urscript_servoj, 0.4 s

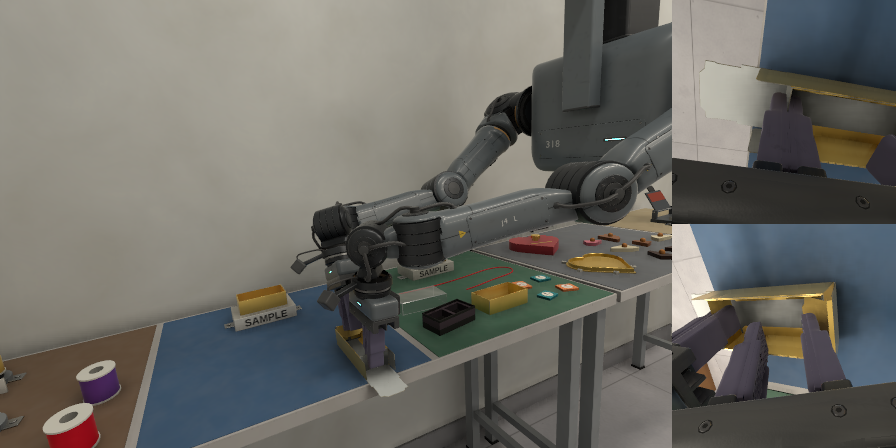R joints 51 -10 19 39 -55 -84 -128, 663 -62 52, 5 42 -91, -1 -91 -42, 30. L joints 55 -13 -13 31 -22 -84 -140, 664 24 24, 5 0 -100, -1 -100 0, 0. Torso joints 403. Base. Camera 901 519 377, -35 -92 -19, -92 38 -10
servoj([0.8944, -0.1702, 0.3251, 0.6845, -0.9661, -1.4734, -2.2370]) # right
rq_move(173) # right
servoj([0.9602, -0.2346, -0.2283, 0.5424, -0.3845, -1.4636, -2.4484]) # left
rq_move(255) # left
set_torso([0.403])
set_base([0.000, 0.000, 0.0000])

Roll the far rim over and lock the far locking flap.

servoj([0.8951, -0.1572, 0.2102, 0.6677, -0.8998, -1.4556, -2.2381]) # right
servoj([0.9591, -0.2338, -0.2276, 0.5448, -0.3856, -1.4646, -2.4481]) # left
set_base([0.000, 0.000, 0.0003])
